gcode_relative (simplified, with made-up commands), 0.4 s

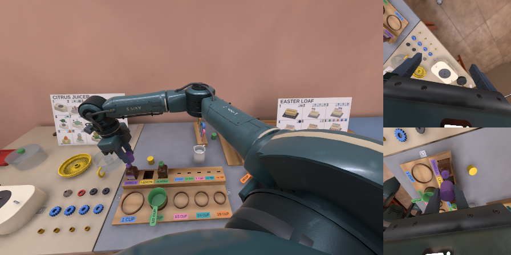R 498 -71 178, -9 -11 -99, 80 -60 0, 30. L 420 333 401, -1 0 -100, 0 100 0, 110. Base. Head -40 38. Camera 96 -55 565, 61 -50 -61, -64 -77 0

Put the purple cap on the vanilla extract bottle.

T1 G91 G1 X2.1 Y4.8 Z-4.3 A0.0 B0.0 C0.0 S0.3
